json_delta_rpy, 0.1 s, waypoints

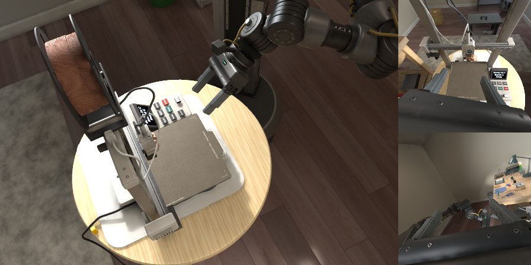R 382 -80 621, 33 94 -7, 91 -34 -24, 110. L 547 86 278, 61 -50 -62, -75 -62 -23, 77. Camera 990 288 1008, -42 -22 -88, -33 94 -7

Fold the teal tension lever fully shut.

{"right": {"position": {"x": 0.1, "y": -0.3, "z": 0.0}}, "left": {"position": {"x": -10.3, "y": 10.3, "z": 7.5}, "rotation": {"roll": -1.2, "pitch": 0.8, "yaw": 1.9}, "grip": 1.00}}
